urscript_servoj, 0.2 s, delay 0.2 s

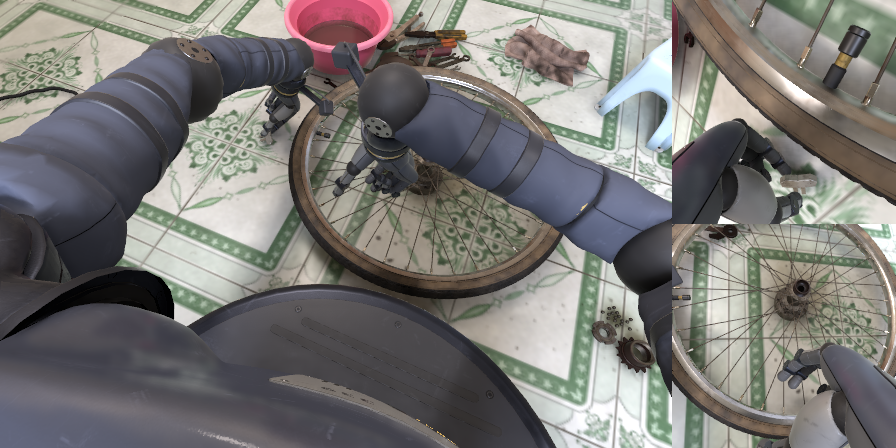R joints 65 2 -79 95 52 -99 123, 429 129 207, -30 39 -87, 75 -47 -47, 62, tips 15 8 124, 23 85 125, 6 85 125, -10 41 66, -21 39 59. L joints 70 23 -117 28 86 -57 1, 605 418 28, -52 48 -71, -81 0 59, 9, tips 15 -30 124, 15 -64 126, 6 -44 73, -10 -40 66, -21 -39 59. Torso joints 9. Camera 109 26 701, 43 19 -88, 40 -92 0
servoj([1.1259, 0.0283, -1.3747, 1.6500, 0.9155, -1.7288, 2.1461]) # right
rq_move(89) # right
set_thumb([0.015, 0.008, 0.124]) # right
set_index([0.023, 0.085, 0.125]) # right
set_middle([0.006, 0.085, 0.125]) # right
set_ring([-0.010, 0.041, 0.066]) # right
set_little([-0.021, 0.039, 0.059]) # right
servoj([1.2203, 0.3950, -2.0463, 0.4927, 1.4997, -1.0000, 0.0201]) # left
rq_move(232) # left
set_thumb([0.015, -0.030, 0.124]) # left
set_index([0.015, -0.064, 0.126]) # left
set_middle([0.006, -0.044, 0.073]) # left
set_ring([-0.010, -0.040, 0.066]) # left
set_little([-0.021, -0.039, 0.059]) # left
set_torso([0.009])

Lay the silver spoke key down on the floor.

servoj([1.1251, 0.0285, -1.3755, 1.6495, 0.9146, -1.7276, 2.1459]) # right
set_thumb([0.014, 0.007, 0.124]) # right
set_ring([-0.010, 0.040, 0.065]) # right
servoj([1.1483, 0.2298, -1.9657, 0.1190, 1.5684, -1.0166, -0.2108]) # left
rq_move(233) # left
set_thumb([0.014, -0.030, 0.125]) # left
set_middle([0.006, -0.044, 0.074]) # left
set_ring([-0.010, -0.041, 0.066]) # left
